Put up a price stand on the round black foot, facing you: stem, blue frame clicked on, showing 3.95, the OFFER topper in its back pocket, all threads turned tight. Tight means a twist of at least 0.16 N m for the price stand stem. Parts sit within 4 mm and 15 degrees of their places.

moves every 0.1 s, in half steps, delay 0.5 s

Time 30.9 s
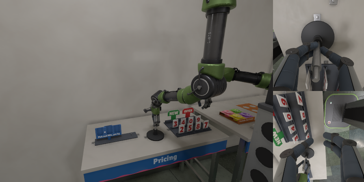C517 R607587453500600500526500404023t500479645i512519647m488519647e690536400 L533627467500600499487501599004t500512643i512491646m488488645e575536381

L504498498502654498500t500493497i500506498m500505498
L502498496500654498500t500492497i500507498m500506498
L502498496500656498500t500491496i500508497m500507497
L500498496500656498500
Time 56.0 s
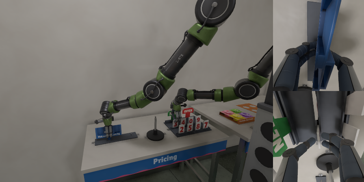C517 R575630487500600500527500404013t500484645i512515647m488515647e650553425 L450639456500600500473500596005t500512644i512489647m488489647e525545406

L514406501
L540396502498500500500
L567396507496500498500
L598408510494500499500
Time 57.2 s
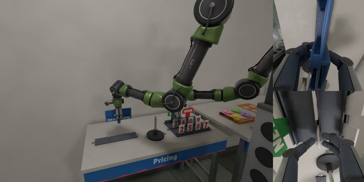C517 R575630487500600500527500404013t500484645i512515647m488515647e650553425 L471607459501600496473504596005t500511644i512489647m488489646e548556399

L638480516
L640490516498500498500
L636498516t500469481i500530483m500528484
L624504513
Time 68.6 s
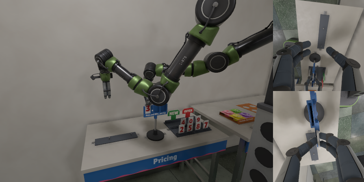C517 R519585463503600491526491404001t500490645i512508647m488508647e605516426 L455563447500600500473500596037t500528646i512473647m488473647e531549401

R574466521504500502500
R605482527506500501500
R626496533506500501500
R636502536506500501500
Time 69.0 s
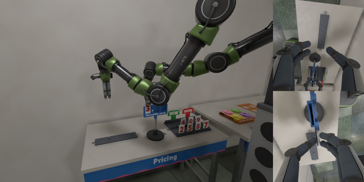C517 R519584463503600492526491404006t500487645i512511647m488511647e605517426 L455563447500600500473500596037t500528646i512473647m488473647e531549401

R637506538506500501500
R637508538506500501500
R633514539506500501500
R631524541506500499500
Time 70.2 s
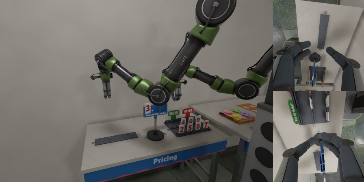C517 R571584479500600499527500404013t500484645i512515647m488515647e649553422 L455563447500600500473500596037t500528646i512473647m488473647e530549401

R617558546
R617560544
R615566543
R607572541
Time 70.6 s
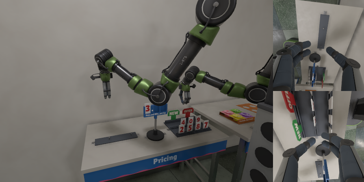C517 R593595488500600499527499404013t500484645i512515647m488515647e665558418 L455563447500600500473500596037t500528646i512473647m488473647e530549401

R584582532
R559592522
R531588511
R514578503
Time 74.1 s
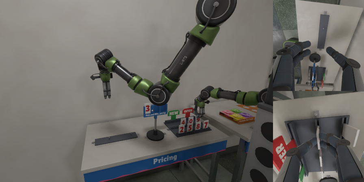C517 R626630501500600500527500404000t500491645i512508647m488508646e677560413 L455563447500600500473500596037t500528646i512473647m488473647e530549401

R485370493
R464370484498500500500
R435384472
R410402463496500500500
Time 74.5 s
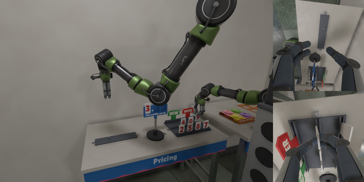C517 R626623501500600501527500404000t500491645i512508647m488508647e677560412 L455563447500600500473500596037t500528646i512473647m488473647e530549401

R391418457
R383428454496500498500
R380434450496500498500
R380434450
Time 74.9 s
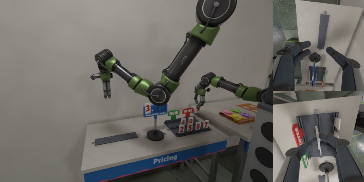C517 R622603500500600500527500404000t500491645i512508647m488508647e676560412 L455563447500600500473500596037t500528646i512473647m488473647e530549401

R380434450496500500500
R380434450496500500500
R380434450496500500500
R378436452496500500500
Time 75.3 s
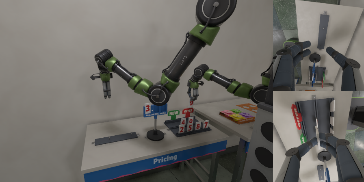C517 R602588492501600498527498404000t500491645i512508647m488508647e666558420 L455563447500600500473500596037t500528646i512473647m488473647e530549401

R376442450496500500500
R374454449
R372470447
R368486445
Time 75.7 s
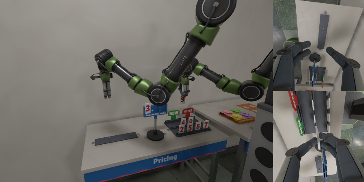C517 R581577485501600497527496404000t500491645i512508647m488508647e652553425 L455563447500600500473500596037t500528646i512473647m488473647e530549401

R374498449
R384504452
R408506461
R435504471
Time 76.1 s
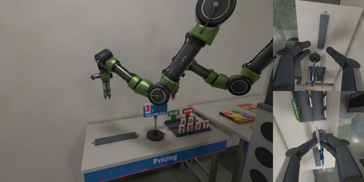C517 R560569477502600495527495404000t500491645i512508647m488508647e636545427 L455563447500600500473500596037t500528646i512473647m488473647e530549401

R462502482
R483500490
hold
Ri500489495
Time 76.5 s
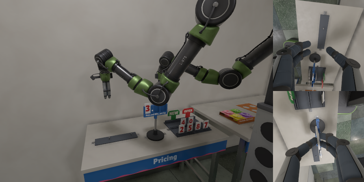C517 R542570470502600495527494404000t500491645i512508647m488508647e625538426 L455563447500600500473500596037t500528646i512473647m488473647e530549401

hold
hold
R502502500496502496500
R504508500491502495500
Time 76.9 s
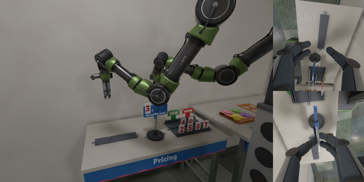C517 R535570467501600495527495404000t500491645i512508647m488508647e619533425 L455563447500600500473500596037t500528646i512473647m488473647e531549401

R504512500491502495500
R504518500
R504528500
R504540500
R504554498
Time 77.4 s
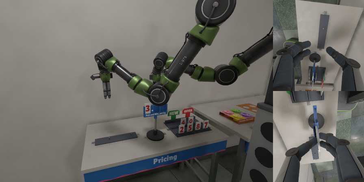C517 R534571467502600494527493404000t500491645i512508647m488508647e618533426 L455563447500600500473500596037t500528646i512473647m488473647e530549401

R502560498
R502554498
R502540498
hold
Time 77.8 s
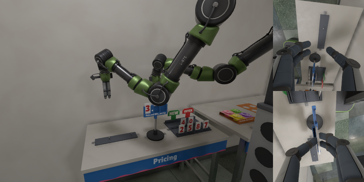C517 R535576467504599490526490404000t500491645i512508647m488508647e618532427 L455563447500600500473500596037t500528646i512473647m488473647e530549401

hold
hold
R504500498
hold
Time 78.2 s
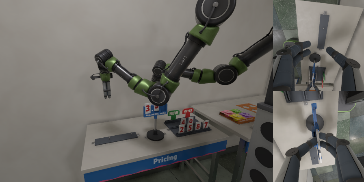C517 R535584467504599490526490404000t500491645i512508647m488508647e618532426 L455563447500600500473500596037t500528646i512473647m488473647e530549401

hold
Rt500506498i500494497m500495498
R502498500t500499500i500499500m500499500
Rt500498500i500502500m500502500
R504494500t500497500i500503500m500503500
R504486498t500497500i500504500m500504500
R506474499t500495500i500506500m500505500
R520462502502500502500t500497500
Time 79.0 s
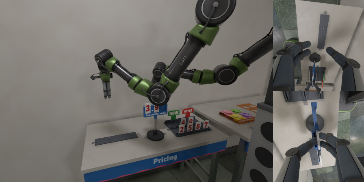C517 R535586467504599491526490404001t500490645i512508647m488508647e619533426 L455563447500600500473500596037t500528646i512473647m488473647e530549401

R543456506
R578468514506500503500
R609486521511498505500
R629506523513498505500
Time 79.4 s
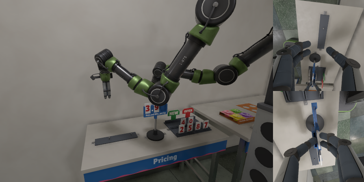C517 R535584467504599490526490404008t500486645i512512647m488512647e619533426 L455563447500600500473500596037t500528646i512473647m488473647e530549401

R637520522510500503500t500499501
R632538517508500503500
R624558509506500501500
R615576502
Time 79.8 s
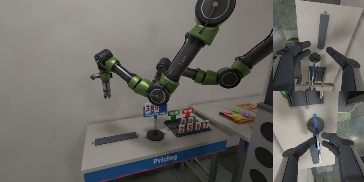C517 R544579469502600494526493404013t500485645i512515647m488515647e627540425 L455563447500600500473500596037t500528646i512473647m488473647e530549401

R608588497
R606594495
R604596493
R600598494
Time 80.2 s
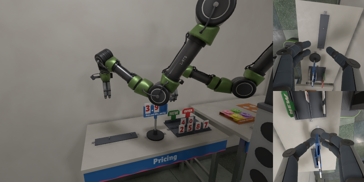C517 R564583472500600499527499404014t500484646i512515647m488515647e642550422 L455563447500600500473500596037t500528646i512473647m488473647e530549401

R594602494
R572606497
R550608497
R528596497
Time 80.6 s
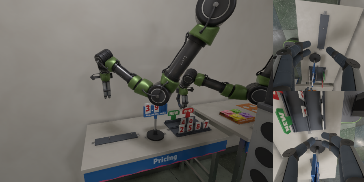C517 R581597472500600500527500404014t500484646i512515647m488515647e659557416 L455563447500600500473500596037t500528646i512473647m488473647e530549401

R514582497
R506562497
R502544498
R502524498
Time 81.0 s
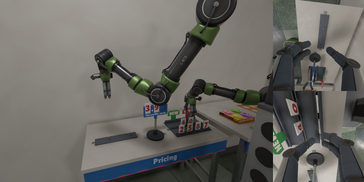C517 R596615472500600500527500404014t500484646i512515647m488515647e673560410 L455563447500600500473500596037t500528646i512473647m488473647e530549401

hold
hold
hold
R502500500
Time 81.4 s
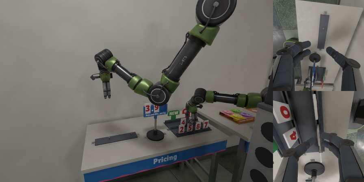C517 R598628471500600500527500404014t500484646i512515647m488515647e675561409 L455563447500600500473500596037t500528646i512473647m488473647e530549401

hold
R502500500t500506500i500494500m500494500
R502502498
Rt500506500i500494500
Rt500506499i500493499m500494499
Rt500506500i500494500m500494500
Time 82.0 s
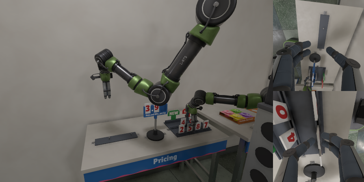C517 R598630471500600500527500404014t500484646i512515647m488515647e675561409 L455563447500600500473500596037t500528646i512473647m488473647e530549401

Rt500505497i500496498m500496498
Rt500510495i500493496m500493496
Rt500513492i500490494m500490494
R502494500
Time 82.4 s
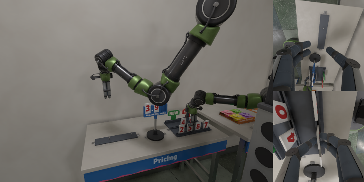C517 R598631471500600500527500404002t500490646i512510647m488509647e675561409 L455563447500600500473500596037t500528646i512473647m488473647e530549401

R502482500t500512494i500490496
R504462500m500490496
R504438498
R502410498
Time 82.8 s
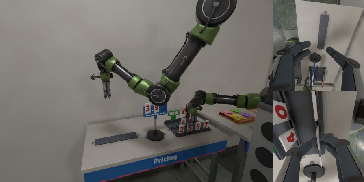C517 R598631471500600500527500404000t500491645i512508647m488508647e675561409 L455563447500600500473500596037t500528646i512473647m488473647e530549401

R500386498
R492372499
R478366498
R458370498498498498500
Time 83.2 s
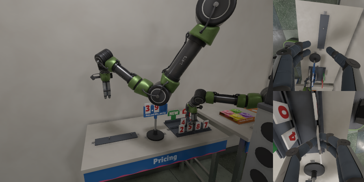C517 R598627471500600500527500404000t500491645i512508646m488508646e675561409 L455563447500600500473500596037t500528646i512473647m488473647e530549401

R435378497496500498500
R419388496496500498500
R409394495494500499500
R403398496494500499500
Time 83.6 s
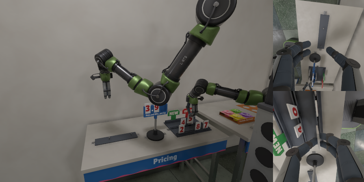C517 R597609471500600500527500404000t500491645i512508647m488508646e675561408 L455563447500600500473500596037t500528646i512473647m488473647e530549401

R401400496494500499500
R395410495
R385428494496500500500
R381454494
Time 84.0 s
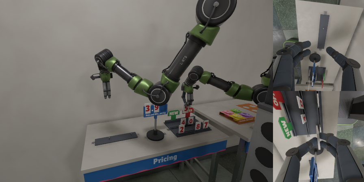C517 R586589471500600498527498404000t500491645i512508647m488508646e665559414 L455563447500600500473500596037t500528646i512473647m488473647e530549401

R387478495
R407494495
R435502497
R462502498
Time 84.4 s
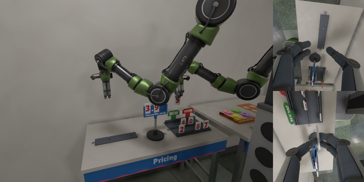C517 R569574471501600495527495404000t500491645i512508647m488508646e647552421 L455563447500600500473500596037t500528646i512473647m488473647e530549401

R484500498
hold
hold
hold
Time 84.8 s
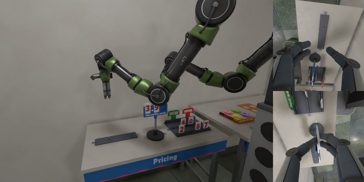C517 R549570470502600494527494404000t500491645i512508647m488508646e629542426 L455563447500600500473500596037t500528646i512473647m488473647e530549401

R502504498500500500500
R502510498498500498500
R502514498
R502516498
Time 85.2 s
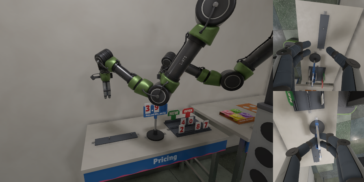C517 R547570470501600494527494404000t500491645i512508647m488508646e628540426 L455563447500600500473500596037t500528646i512473647m488473647e530549401

R502526498
R504540498
R504554498
R502562498
R502556498
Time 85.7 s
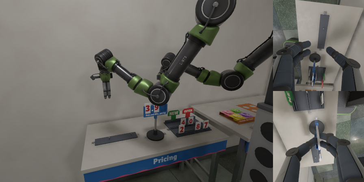C517 R547572470502600493527493404000t500491645i512508647m488508646e628540426 L455563447500600500473500596037t500528646i512473647m488473647e530549401

R502540498
R502522498
hold
Rt500511495i500489495m500489495
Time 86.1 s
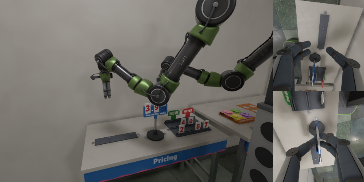C517 R547579470502600493527493404000t500491645i512508647m488508646e629542425 L455563447500600500473500596037t500528646i512473647m488473647e530549401

hold
hold
Rt500506498i500495498m500495498
R504498500t500501500i500500501m500500501
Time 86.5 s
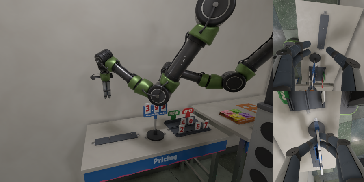C517 R547586470502600493527493404000t500491645i512508647m488508646e630542425 L455563447500600500473500596037t500528646i512473647m488473647e530549401

R504496500t500499500i500502500m500502500
R504494498t500497500i500503500m500503500
R502486498t500496499i500504499m500504499
R504476500t500496500
R519462504502500502500i500504500m500503500
R540458514504500502500t500498500
R571474529508500501500t500498500m500502500
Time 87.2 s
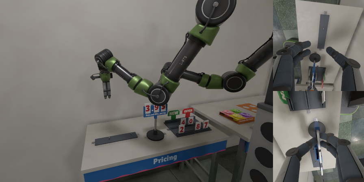C517 R547586470502600493527493404003t500490645i512510647m488510647e630542425 L455563447500600500473500596037t500528646i512473647m488473647e530549401

R595496543510500501500
R611518559510500501500
R612530569
R606540578504500502500
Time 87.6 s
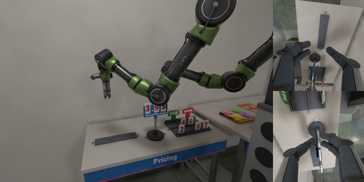C517 R548582471502600494527494404010t500486645i512514646m488513646e631543425 L455563447500600500473500596037t500528646i512473647m488473647e530549401

R601544582
R597548583
R597548585
R599548584
